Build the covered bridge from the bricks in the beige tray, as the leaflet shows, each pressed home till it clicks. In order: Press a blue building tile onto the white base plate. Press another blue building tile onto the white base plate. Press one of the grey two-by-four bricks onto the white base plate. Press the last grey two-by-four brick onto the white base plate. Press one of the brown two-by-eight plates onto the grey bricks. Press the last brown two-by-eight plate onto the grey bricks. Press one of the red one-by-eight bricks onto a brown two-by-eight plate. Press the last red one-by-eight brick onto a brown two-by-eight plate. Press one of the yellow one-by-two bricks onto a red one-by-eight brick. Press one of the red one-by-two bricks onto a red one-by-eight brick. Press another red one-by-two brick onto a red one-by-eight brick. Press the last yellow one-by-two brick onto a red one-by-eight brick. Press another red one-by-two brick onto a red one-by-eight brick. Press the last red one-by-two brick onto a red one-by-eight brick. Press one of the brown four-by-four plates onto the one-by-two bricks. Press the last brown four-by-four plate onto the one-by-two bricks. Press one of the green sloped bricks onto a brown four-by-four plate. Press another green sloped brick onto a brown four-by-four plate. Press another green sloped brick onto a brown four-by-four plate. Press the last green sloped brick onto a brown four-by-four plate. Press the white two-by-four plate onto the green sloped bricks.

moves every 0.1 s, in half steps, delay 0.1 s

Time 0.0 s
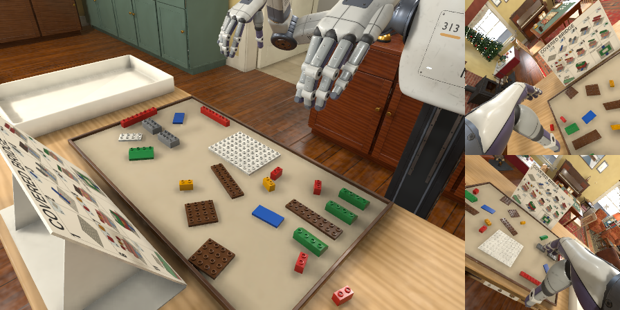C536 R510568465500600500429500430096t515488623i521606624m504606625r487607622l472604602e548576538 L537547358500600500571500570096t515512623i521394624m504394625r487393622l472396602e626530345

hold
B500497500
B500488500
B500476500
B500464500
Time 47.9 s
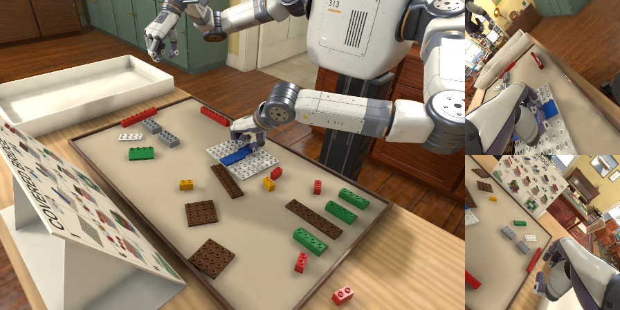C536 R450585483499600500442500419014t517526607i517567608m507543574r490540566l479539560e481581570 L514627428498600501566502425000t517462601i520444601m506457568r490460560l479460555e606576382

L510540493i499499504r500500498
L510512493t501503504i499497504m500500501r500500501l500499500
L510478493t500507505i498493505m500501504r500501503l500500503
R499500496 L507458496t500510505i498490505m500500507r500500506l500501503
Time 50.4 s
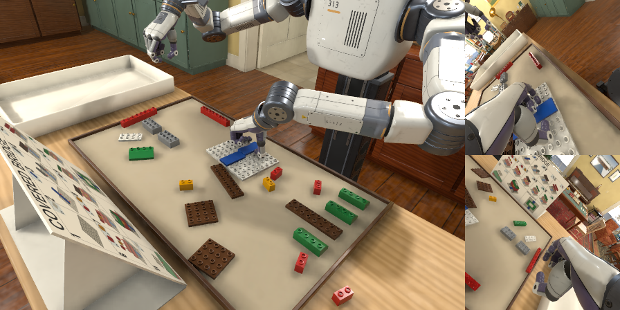C536 R450585483500600500442500419014t517526607i517567608m507543574r490540566l479539560e481581570 L515627427500600500564500423023t516479606i516426608m507456574r490460566l479460559e606576382

Lt501495500i501505500
hold
Li501505500
Lt500498500i500505500
Lt499503500i500501499
Lt499501499i500503498m500500499r500499499
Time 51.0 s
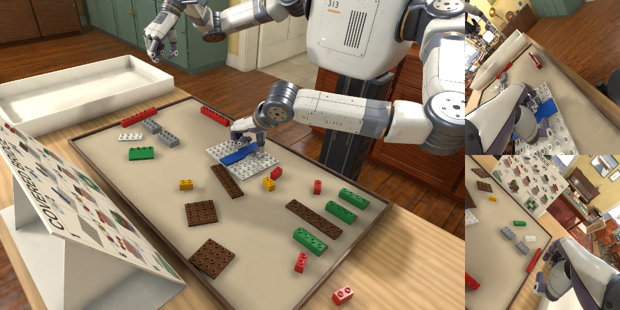C536 R450585483500600500442500419014t517526607i517567608m507543574r490540566l479539560e481581570 L515627427500600500564500423016t517475606i517432608m507456574r490460566l479460559e606576382

Lt500497499i501504498m500500497r500500497l500500498
hold
Lt501495499i501505499m500500497r500500497l501500497
Li501506498m500500497r500500497
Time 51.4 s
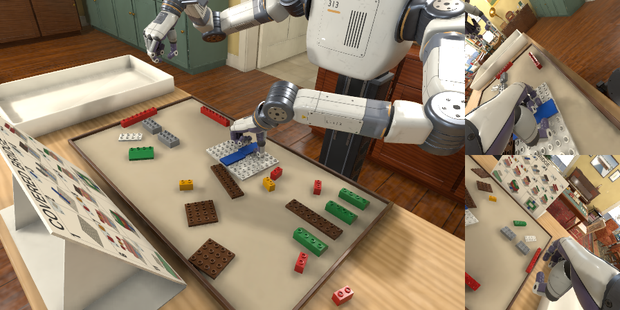C536 R450585483500600500442500419014t517526607i517567608m507543574r490540566l479539560e481581570 L515627427500600500564500423016t517475606i518433607m507456571r490460563l479460557e606576382

Lt500495499i501507498m500500497r500500497l501500498
Lm500500497r500500497l500500498
Lm500500497r500500497l500500498
hold
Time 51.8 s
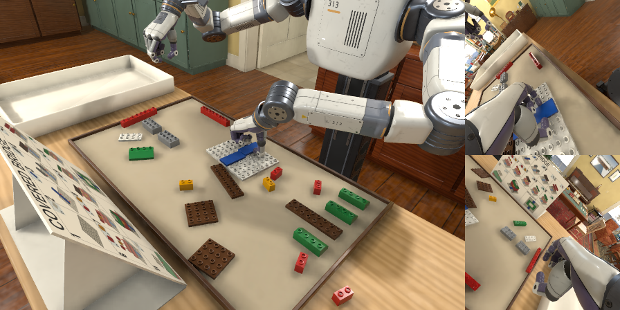C536 R450585483500600500442500419014t517526607i517567608m507543574r490540566l479539560e481581570 L515626427500600500564500423015t517475607i517433608m507456568r491460560l479460555e606576382

L500500500m500500497r500499498l500499498
L500498500
L500498497
L502498496500498500500m500499498r499499499l500499498
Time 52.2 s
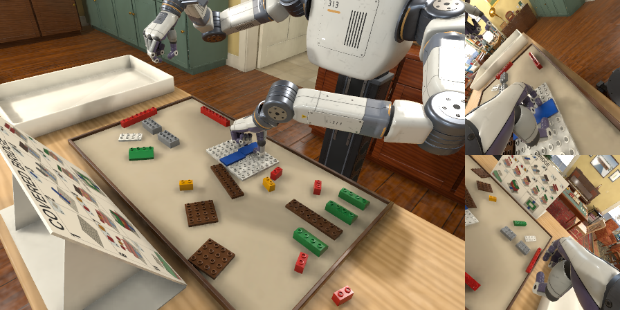C536 R450585483500600500442500419014t517526607i517567608m507543574r490540566l479539560e481581570 L515626427500600500564500423015t517475607i518433608m507456564r491459558l479459552e606576382

L502502496
Le502492496
L500504500r500499499
hold
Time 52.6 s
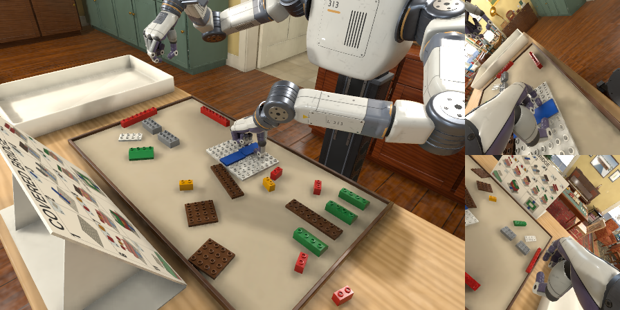C536 R450585483500600500442500419014t517526607i517567608m507543574r490540566l479539560e481581570 L515626426500600500565500424016t517475607i518433608m507455563r490459557l478458551e606575382

hold
L500500500t500497498i501505498r500499499
L500498500t500499499i500502499r499500500
Lt500501500i500499500r500501500
L500494500t500504501i500497500
L502486496500502500500i500497500
L503480492500506500500t500502500i500497500m500500502r500500502l500501501
